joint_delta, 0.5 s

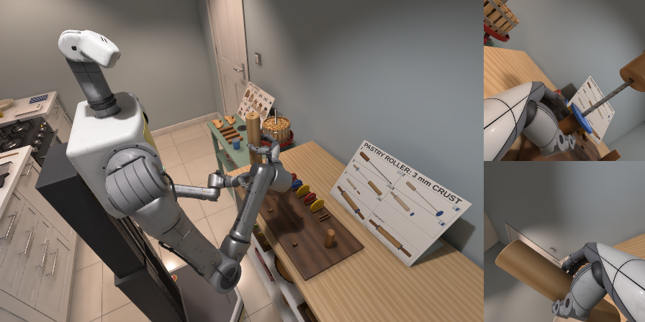R joints 12 13 -18 124 74 -54 52, 505 41 1196, -34 94 -1, 94 34 -1, 48, tips 13 17 134, 26 81 135, 7 81 135, -11 46 61. L joints -11 6 -23 82 -36 26 124, 501 50 927, 31 -95 0, -95 -31 -2, 35, tips 14 -25 134, 25 -76 135, 7 -76 136, -11 -77 132. Torso joints 908. Base. Camera 165 -694 1752, 27 73 -63, 90 -42 -10

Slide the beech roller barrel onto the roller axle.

R457498489400585528329485t502536491i497482496m499483495r500499500 L500501499503499498501499t500500500i500500500m500500500r500500500 T499
